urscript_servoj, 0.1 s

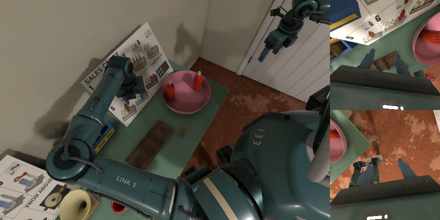R joints 118 76 -106 120 -79 96 -136, 366 -333 231, 1 0 -100, 0 -100 0, 70. L joints 102 45 -105 91 98 -84 27, 505 243 164, 0 0 -100, -29 -96 0, 55. Torso joints 406. Base. Camera 121 276 762, 41 -18 -89, -49 -87 -5
servoj([2.0626, 1.3231, -1.8478, 2.0904, -1.3731, 1.6791, -2.3807]) # right
rq_move(93) # right
servoj([1.7742, 0.7941, -1.8250, 1.5927, 1.7117, -1.4621, 0.4786]) # left
rq_move(128) # left
set_torso([0.406])
set_base([0.000, 0.000, 0.0000])

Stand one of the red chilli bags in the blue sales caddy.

servoj([2.0632, 1.3234, -1.8474, 2.0901, -1.3720, 1.6794, -2.3812]) # right
servoj([1.7523, 0.6568, -1.8019, 1.5579, 1.7186, -1.4534, 0.5814]) # left
